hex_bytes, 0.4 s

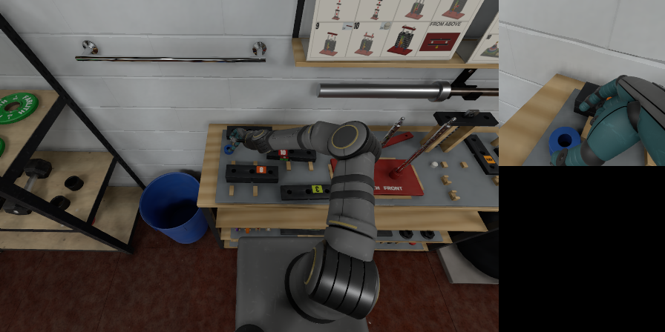R -75 720 575, -60 80 1, 2 0 100, 39, tips 13 4 105, 13 74 106, 5 36 62. Base. Head 0 57. Camera 786, 0 84 54, 100 0 0

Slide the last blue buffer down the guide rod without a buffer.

75180292B8008008008B68037F68017FE80D7FF80080680D800800800800800
